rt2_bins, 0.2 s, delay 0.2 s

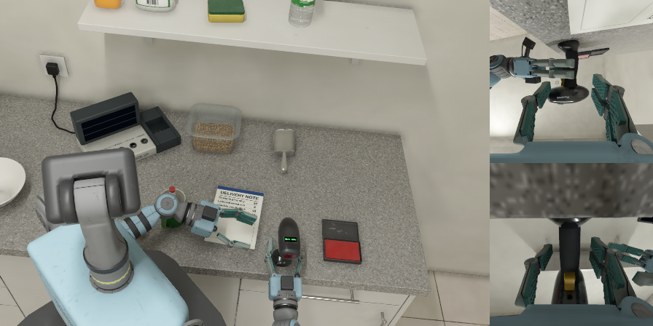R 512 28 67, 66 74 15, -75 66 0, 66. L 444 111 102, 63 -74 -26, 78 62 12, 71. Camera -112 -396 1228, 48 47 -75, 75 -65 7

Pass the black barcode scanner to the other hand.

0 128 128 128 128 128 128 116 128 128 128 128 128 128 103
